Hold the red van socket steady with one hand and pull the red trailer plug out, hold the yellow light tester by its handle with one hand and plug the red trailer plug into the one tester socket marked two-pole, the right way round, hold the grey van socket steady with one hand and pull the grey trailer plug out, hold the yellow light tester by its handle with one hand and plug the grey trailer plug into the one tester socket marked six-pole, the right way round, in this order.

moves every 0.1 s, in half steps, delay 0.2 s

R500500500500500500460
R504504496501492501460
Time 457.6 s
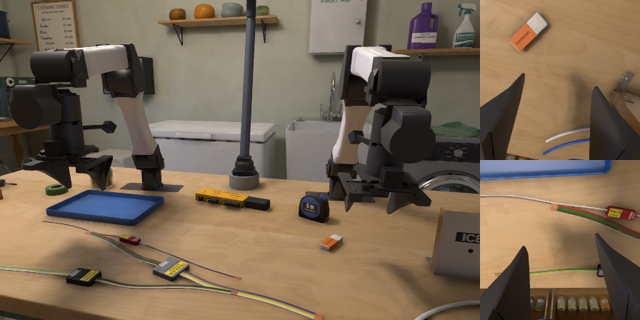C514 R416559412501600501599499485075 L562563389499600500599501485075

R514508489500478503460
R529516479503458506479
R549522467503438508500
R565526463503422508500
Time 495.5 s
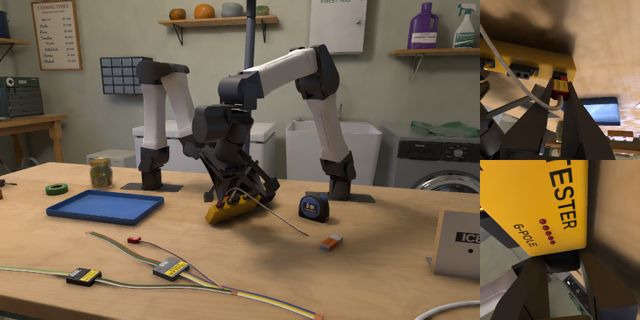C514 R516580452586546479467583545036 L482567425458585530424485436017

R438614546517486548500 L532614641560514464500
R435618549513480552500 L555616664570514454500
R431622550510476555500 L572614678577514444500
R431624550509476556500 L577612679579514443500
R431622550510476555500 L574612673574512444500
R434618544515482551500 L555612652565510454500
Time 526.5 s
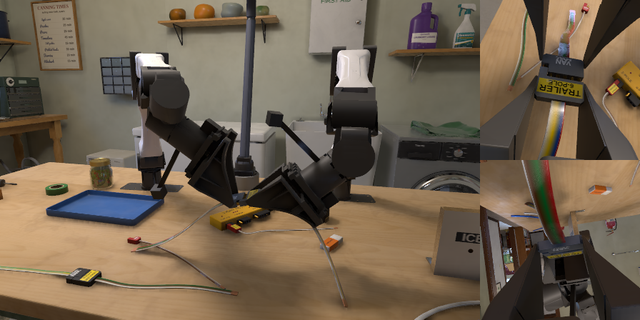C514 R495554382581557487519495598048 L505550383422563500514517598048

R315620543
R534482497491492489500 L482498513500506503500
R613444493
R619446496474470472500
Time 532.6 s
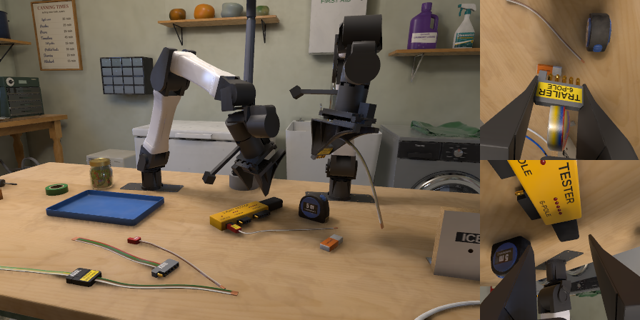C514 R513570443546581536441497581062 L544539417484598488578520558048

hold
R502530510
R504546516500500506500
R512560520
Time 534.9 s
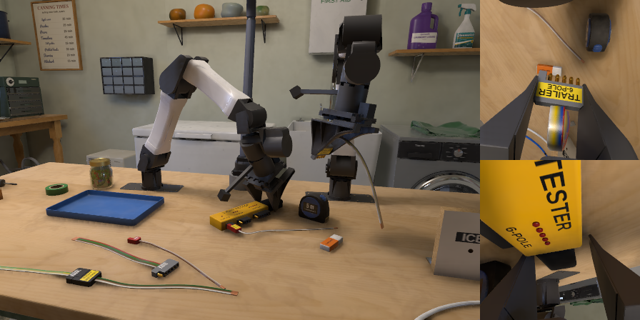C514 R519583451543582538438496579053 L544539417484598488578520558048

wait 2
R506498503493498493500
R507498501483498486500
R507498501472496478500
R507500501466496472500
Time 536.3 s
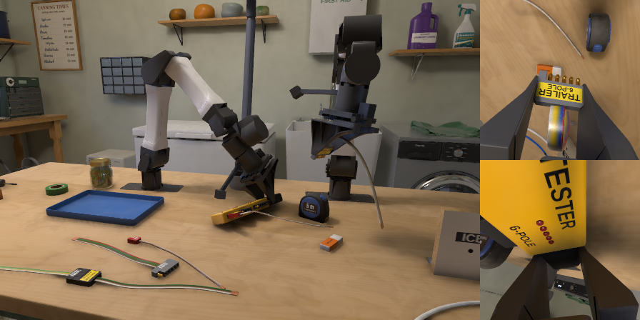C514 R521581451567573510443542570036 L544539417484598488578520558048

R494516509472498480500 L421530512507498501500
R489520511474498483500 L397534525510498501500
R486518514476498485500 L386536542511498500500
R478520517480500486500 L385538555510498498500
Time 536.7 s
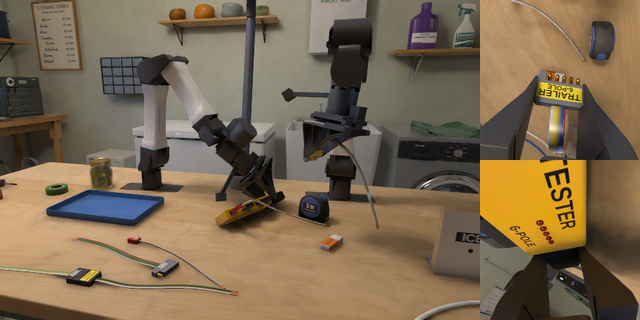C514 R523580450579561498452565559036 L537541418483598489578520559048

R463538523484500493500 L396542560507498499500
R449556529 L409548562507500499500
R435574535499502510500 L427556554507500499500
R428586539506504520500 L444560546
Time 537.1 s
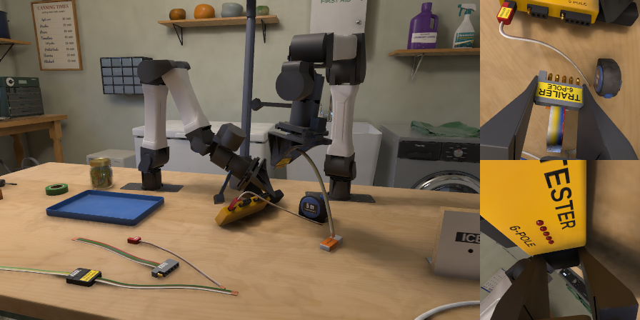C514 R522579452587549490462578549036 L518547426482598493577518561048

R431590536513504527500 L462562536504500499500
L478560526
L489544517
hold
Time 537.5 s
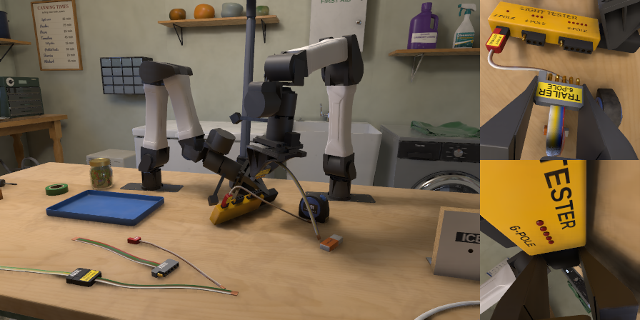C514 R518579454590541486468585542036 L507555434482598496577516562048

L499514504
hold
hold
L503508508500498500500
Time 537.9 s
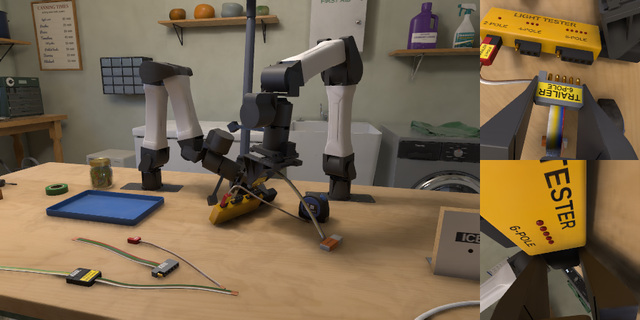C514 R518579454590541486469585542036 L505560436482598497577516562048

L504506516499496501500
L507508521499496501500
L507504521499496501500
L506500514
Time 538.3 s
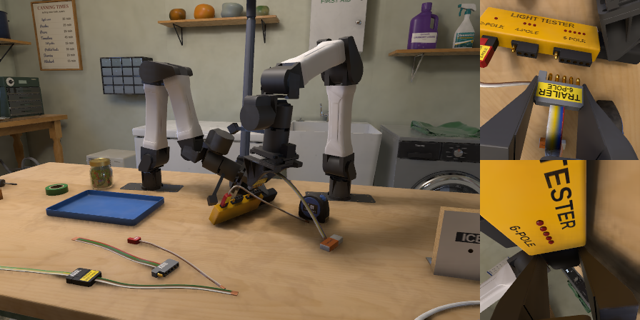C514 R518579454590541486469585542036 L506561437482598497576516563048

hold
hold
hold
L493510504497498503500
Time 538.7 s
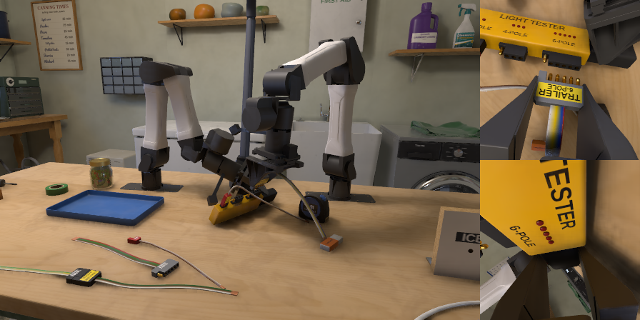C514 R518579454590541486469585542036 L507562440482598497575515564048

L489522509
L486528511494496503500
L486526511
R449588526 L495522517503500500500
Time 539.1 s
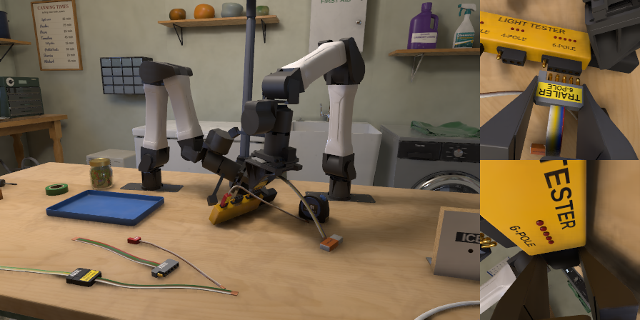C514 R518579454590540486469585542036 L506564441482598497575516564048

R449588526519502532500 L504520524511502497500
L506520525513504496500
R451588525
L507520524
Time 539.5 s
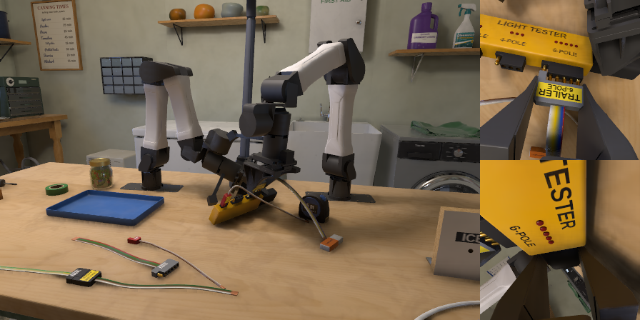C514 R518579454590540486469585542036 L505565442481598496574517565048

hold
R448590525520504534500 L509524528514504494500
R438606529526504542500 L512536554525506491500
R428620533530506546500 L516552583539510485500
R435614526527506544500 L524566607552512481500
R446602517526508539500 L525572620559512480500
R452592515530512532500 L497562592547504492500
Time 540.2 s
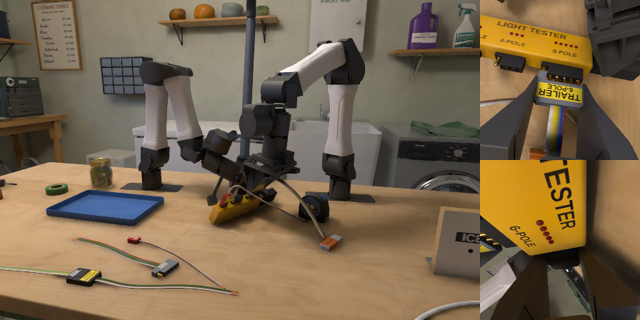C514 R518580454590540485469585542036 L504566443480598498574516565048

R456586510536518527500 L468550561534498505500
R456584510537518525500 L461548557533496507500
R456586510536516527500 L467548565537498505500
R453592516530510532500 L497558598549506492500
R449600523523504539500 L535566633565514474500
R444608529516496544500 L572562666580522458500
R442614533510490549500 L602556690590526445500
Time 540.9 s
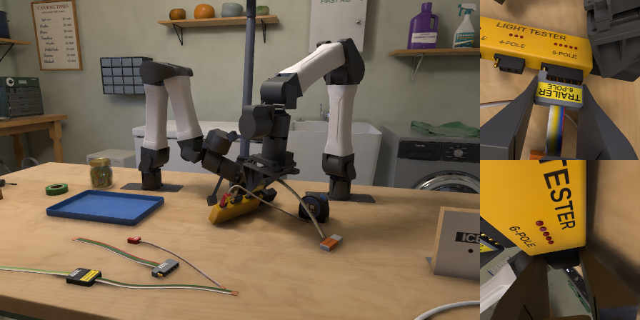C514 R518580454590540485469585542036 L503567443480598498575516565048

R440616533510490549500 L608550687589524444500
R439614527 L601550674582522448500
R441608518517504545500 L569554641565514463500
R444602512524510538500 L532554604549506478500
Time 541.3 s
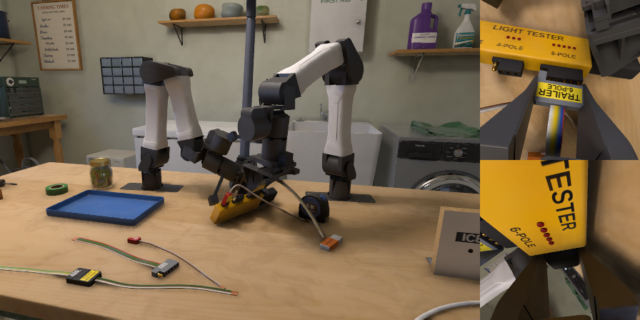C514 R518580455591540487468586540036 L504568446482598505577511563048

R446594506533518532500 L494546572535498495500
R451586505537522528500 L462540544524492510500
R452584503538522527500 L454538544524492512500
R452586506537520528500 L462542556530494510500
R448592510529514534500 L492552591545504494500
R444600515523508539500 L531562626561512478500
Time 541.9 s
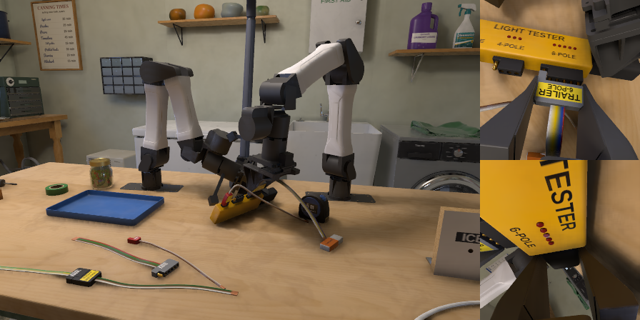C514 R518580455591540486469585542036 L504567443481598500575515564048

R441608520516500547500 L574562659576520460500
R435616526510494549500 L606556683587526448500
R435616526509494551500 L611552681587526445500
L608552670582522448500
R438610518517504545500 L578554638566514461500
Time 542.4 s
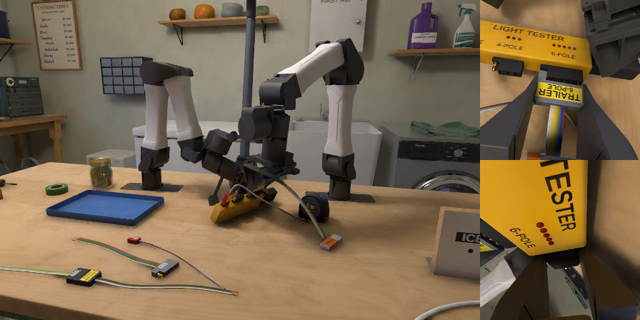C514 R518580455591540487468586540036 L504568446482598504577511563048

R441602512523510539500 L548556608553508474500
R442602513526510539500 L539556603551508477500
L538558607554508477500
hold
hold
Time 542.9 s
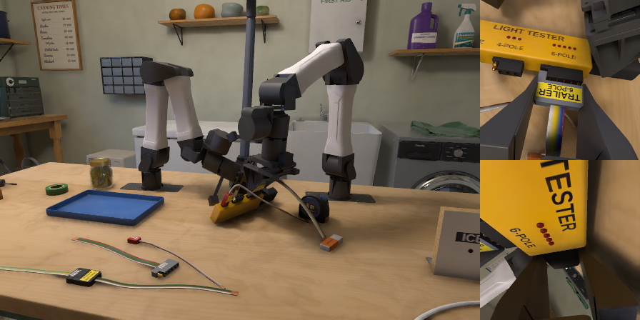C514 R518580455591540487469585541036 L504568445482598502576513564048

R445590508529516534500 L495550576537500497500
R448582502533522527500 L458542548523492511500
R448580502534522525500 L451540544520492514500
R449582503533520527500 L460546556527496510500
R448588508527514532500 L494556586542504494500
R445596513520508539500 L534564623559514477500
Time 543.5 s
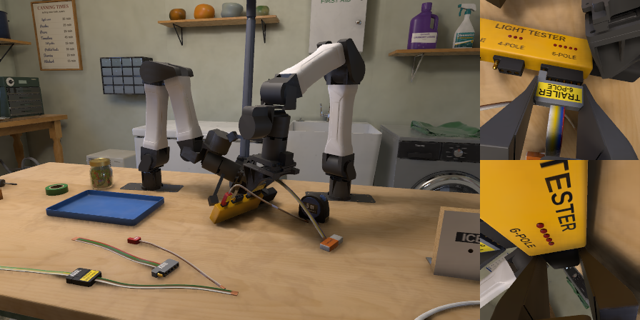C514 R518579455591539487469586542036 L504567444480598497574517565048

R441602520513500544500 L575566655573522460500
R438608523508494549500 L608564679586528447500
R437610525506494551500 L612560677584528445500
R437608522509496548500 L608560667579524448500
R439602516516504544500 L578558635563516461500
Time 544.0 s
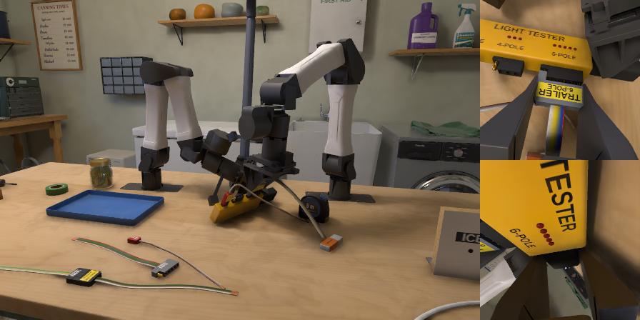C514 R518580456591540488468586540036 L504568447481598503576513564048

R442598513522510538500 L546556607551510474500
R444596512 L536556603548508477500
R444596512522510538500
hold
hold
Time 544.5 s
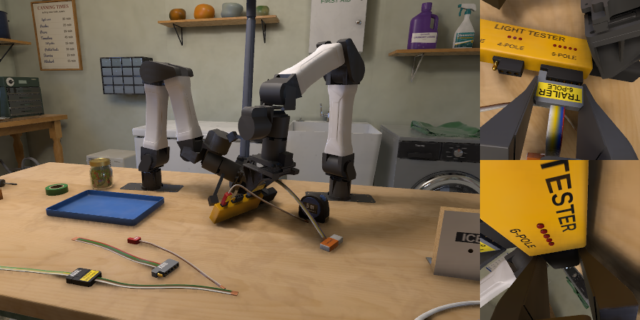C514 R518580455591539487469586541036 L504567445480598500575515564048

R439604516522508541500 L523546585538508481500
R438608520523508542500 L513534558524506487500
R442602519522508541500 L509520534511502491500
R448592516520506537500 L506506514501500496500
R449592515519506535500 L503504511501498499500
hold
L500504514503500500500
hold
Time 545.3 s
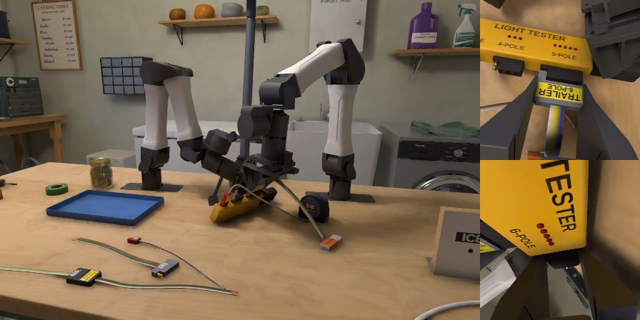C514 R518579456591539487469586541036 L504567444482598497575516565048

hold
L499502504503500500521
L497500494500500500500
L496500493
L494498494499500501500
hold
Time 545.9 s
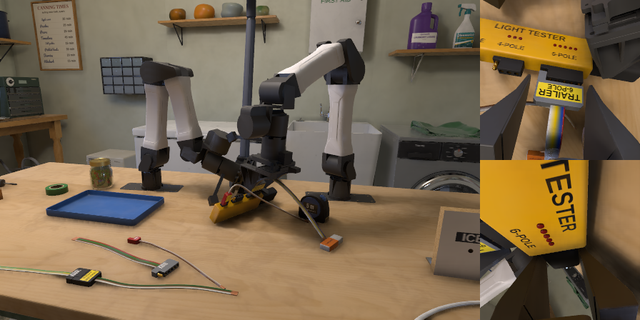C514 R518579456591539487469586541036 L505567444482598496575516564069

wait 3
L499498493507502507500
L503498489514502511500
L506496489520502517500
L507496490520502517500
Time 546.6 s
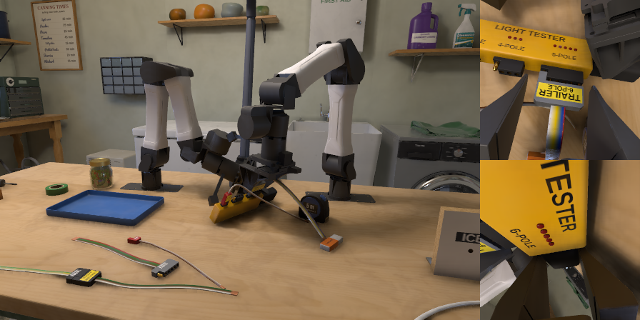C514 R518579455591539487469586541036 L505567443480598498575516564069

L506500494514502511500
hold
L503506503
hold
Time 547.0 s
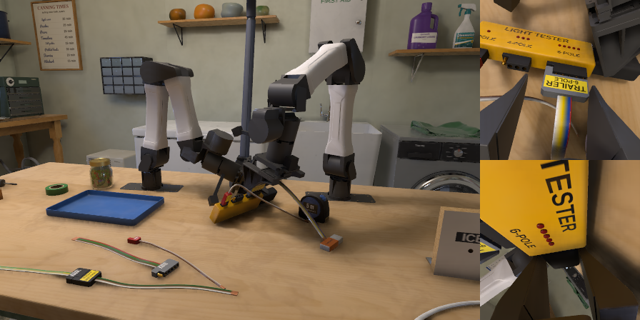C514 R518579455591539487469586541036 L506565441472596507574517565069

L503508503504500499500
L506510508506500497500
L509514514508500497500
L510514518510500496500
L509512517510500496500
hold
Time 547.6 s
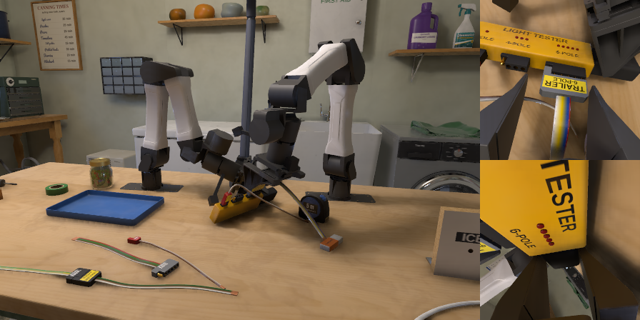C514 R518579455591539487469586541036 L506565442472596509574516566069

L504508507506498497500
hold
hold
L504506507504500499460
L504506507504500499460
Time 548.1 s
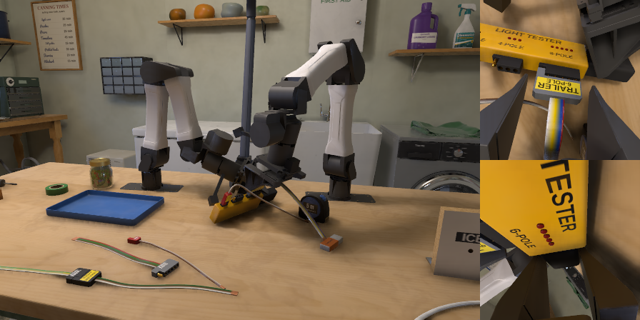C514 R518579455591539487469586541036 L507566443473596511574513566069

L503506506504500499460
L506508508504500496490
L506506508504500496490
L507506507506498497490
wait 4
R446598512520510539500 L519532541518504484500
R445600508 L530556572532508473500
R455582495514512534500 L546572593544510464500
R467562488510512527500 L555584604548510460500
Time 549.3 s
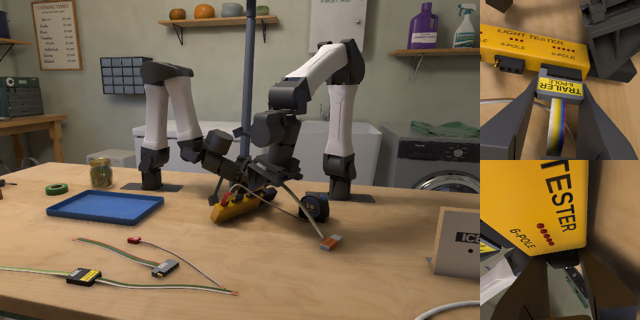C514 R518580456591539487469586541036 L506566444473596511574513566048

R472552483517518520500 L530582575535504473500
R473546479523524514500 L503576542520500486500
R474546478 L493568535515498490500
L500570545521500487500
R472554483516518521500 L528574578537506474500
R467562488509510525500 L563574613552512458500
R465570493502504533500 L600568646566516441500
R462576496495498537500 L632560671579520429500
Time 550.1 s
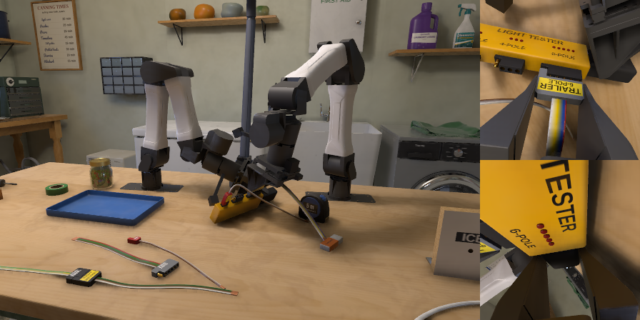C514 R518579455591539486470586541036 L506568444474596513575512565048

R462578496496498538500 L639560673578520426500
R462576493 L635562663574518427500
R463570489505508532500 L609566629559512440500
R466564486510514527500 L580568598545508454500
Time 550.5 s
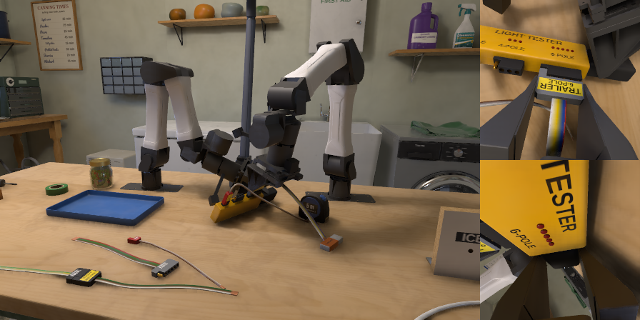C514 R518580455591539487468586539036 L506567447474595517576509564048

R467562485512514525500 L573566594542508457500
R467562485512514525500 L572566598
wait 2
R470550471513522518500 L536568575532504473500
R473538459516530513500 L506570551522502486500
R474536458517530511500 L499572550521502490500
R474536461516528513500 L506570559524502487500
R471544466509522517500 L538576593541508473500
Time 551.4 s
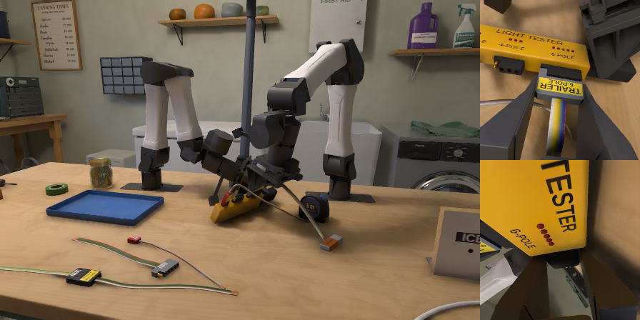C514 R518579455591539487469586541036 L506568445474596514575511565048

R469552472502516524500 L573582631556514454500
R466560478493508530500 L613576662572520439500
R464566482488504535500 L643572682583522427500
R463568483488502535500 L650572684584522423500
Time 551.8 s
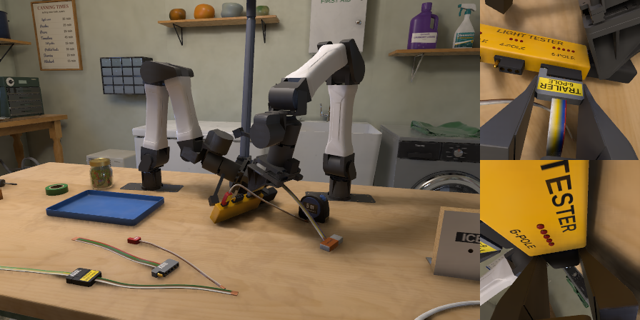C514 R518579455591539487469586541036 L506568446473595515575511565048

R463566481 L646574674578520423500
R464558476497512528500 L617580643563516436500
R467552471503518523500 L586584618550510449500
R467552471506520523500 L579584614548510451500
R467552471 L576584617
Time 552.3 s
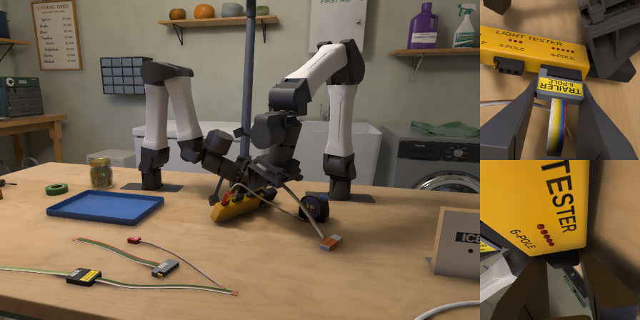C514 R518579455591539487468586539036 L506568447473595517576510564048

R467552471
hold
R469550469503518523500 L570582614548512457500
R471542464509524517500 L539580586535508470500
R474532458514530511500 L512578562524504481500
R476532456516530510500 L505576558522504486500
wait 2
R466552472521528518500 L505580564525504483500
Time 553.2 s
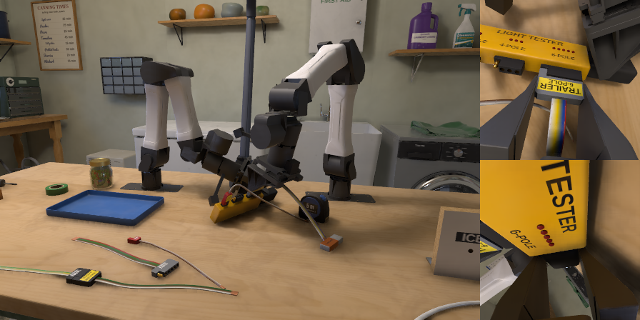C514 R518579455591539487470586541036 L505568445472595513575513565048

R457568483527526524500 L505582561
R456572485529526525500 L505584561
R456572485 L511584566528504480500
R453580491522520532500 L539590597541510467500
R448588496514512537500 L575594632558514450500
R443596501507506544500 L610590664573520434500
R442604505500500548500 L639582687584524420500
R441604506500498548500 L646582688584522417500
R441604503503500548500 L643582680580520419500
R445596499509508542500 L616588647564516431500
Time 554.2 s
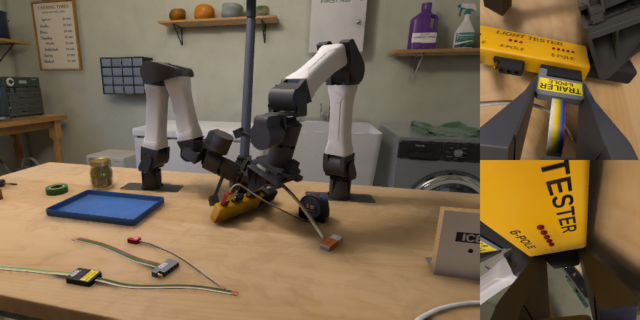C514 R518580456591539487468586541036 L505568447472594518576510564048

R448590493516514538500 L589592621550510443500
L580592618549510447500
R448590493514514537500 L578590621
L578590624
hold
R449588492516514535500 L572588618549512453500
R450580488521520529500 L540584593536508466500
R455574483526526525500 L509578571525504480500
R455572483527528524500 L502576566524504484500
R455574483526526525500 L509576576530504481500
R452580489519520530500 L539578609545510468500
R448586496512512537500 L575580644560516453500
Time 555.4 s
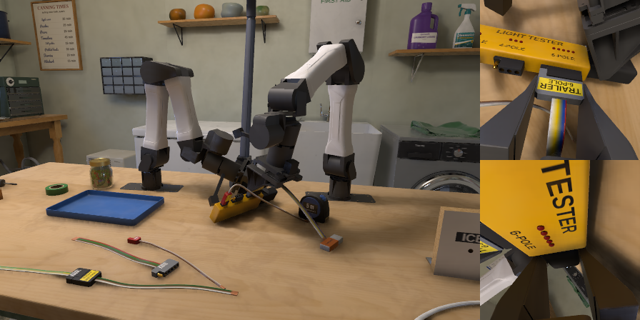C514 R518579456591539487470586542036 L505568445473595514575512565048

R445592502506504542500 L612578674576520434500
R442598505499498547500 L642572695587524423500
R441600506499498547500 L649572694587524417500
R442598502502502547500 L645574684581522420500
R443592495509510540500 L613580653566516433500
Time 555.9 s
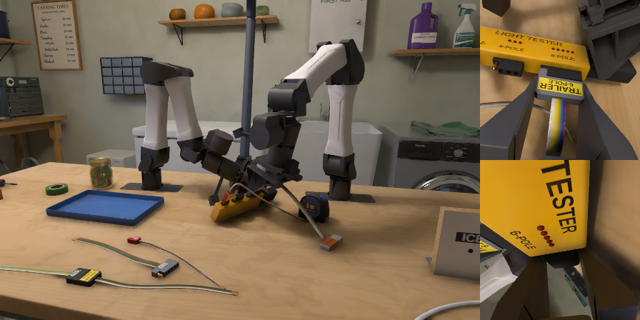C514 R518580456591539488468586539036 L505568448473594518577510563048

R448584491514516537500 L583586626553512446500
R448582491516518535500 L576586622550512449500
L575584627
L575584629553514451500
